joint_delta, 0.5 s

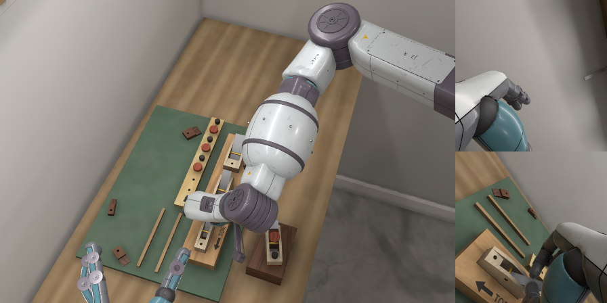R joints 95 30 -106 116 34 -94 81, 615 -56 82, 3 -39 -92, 100 8 0, 2, tips 25 42 134, 27 71 135, 9 56 79. L joints 18 30 11 131 68 -38 76, 610 221 427, 33 -93 17, -94 -34 1, 119, tips 22 14 152, 30 -130 154, 6 -130 154. Torso joints 534. Base. Camera 369 444 1130, 22 -54 -81, -92 -38 1

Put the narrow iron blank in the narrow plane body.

R497497499497496501502498t501509495i501492496m500500500 L500500500500500500500500 B500500500
